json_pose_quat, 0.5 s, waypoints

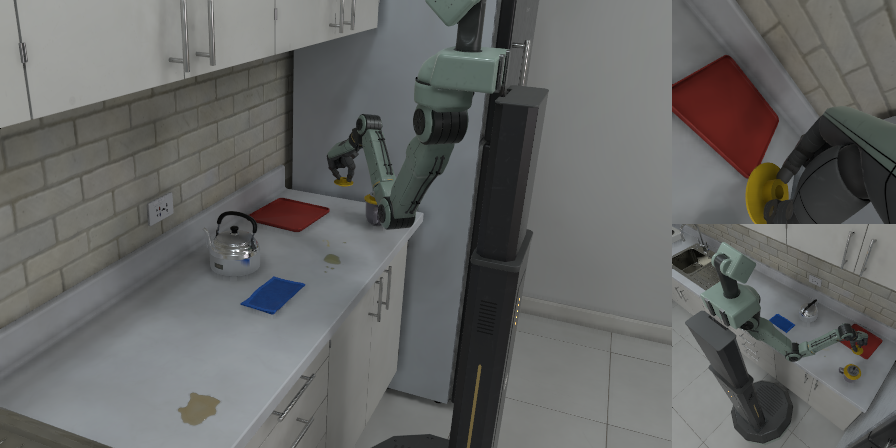R 523 -462 1078, -4 -35 -94, 99 -14 1, 11, tips 20 35 149, 21 76 150, 8 54 76, -13 51 67. Base. Camera -308 1632 1832, 35 -85 -39, -92 -39 4
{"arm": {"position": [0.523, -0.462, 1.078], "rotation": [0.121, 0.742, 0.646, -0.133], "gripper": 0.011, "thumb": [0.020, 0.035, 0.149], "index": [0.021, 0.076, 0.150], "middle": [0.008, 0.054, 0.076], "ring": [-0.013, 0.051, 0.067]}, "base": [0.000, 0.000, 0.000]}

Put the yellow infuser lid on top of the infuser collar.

{"arm": {"position": [0.400, -0.511, 1.123], "rotation": [0.104, 0.796, 0.578, -0.145], "gripper": 0.000, "thumb": [0.021, 0.049, 0.144], "index": [0.023, 0.063, 0.146], "ring": [-0.013, 0.051, 0.068]}}
